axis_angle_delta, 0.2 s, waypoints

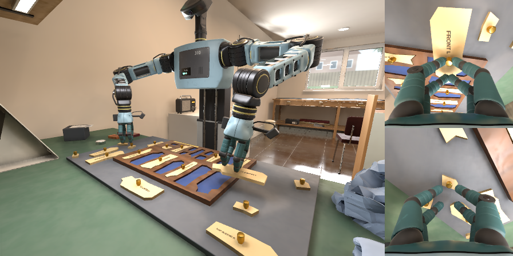R 419 -172 58, 0 0 -100, 65 76 0, 21, tips 18 -18 131, 19 19 131, -19 18 131, -19 -18 131. L 441 386 87, 2 -17 -99, 99 14 0, 7, tips 19 12 130, 19 -12 131, -19 -6 128, -19 6 128. Base. Camera 866 580 281, -77 -60 -20, -62 79 0

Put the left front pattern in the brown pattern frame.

right position: 0.0 0.0 0.0; rotation: -0.90 0.20 -0.39 0.1; gripper: 2.1; index: 0.0 0.0 0.0; middle: 0.0 0.0 0.0; ring: 0.0 0.0 0.0
left position: 1.5 -1.7 0.0; rotation: 0.00 0.00 1.00 29.0; gripper: 0.0; thumb: 0.0 -0.9 -0.4; index: 0.0 1.6 -0.7; middle: 0.0 0.8 -0.4; ring: 0.0 -0.8 -0.4
base: 0.0 0.0 0.0
